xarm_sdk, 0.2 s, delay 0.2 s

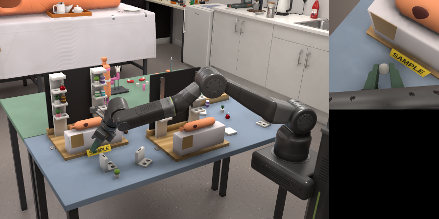R 472 741 827, 41 31 -86, 61 -79 0, 21. Base. Camera -827 1280 1607, 76 -52 -40, -55 -83 3
arm.set_servo_cartesian([472.5, 741.1, 826.5, 179.7, -30.6, 37.7])
arm.set_gripper_position(159)
base.move(0.0, 0.0, 0.0)

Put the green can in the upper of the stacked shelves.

arm.set_servo_cartesian([451.8, 658.5, 878.9, 179.8, -30.7, 31.7])
arm.set_gripper_position(129)
base.move(-0.1, -0.2, 0.0)
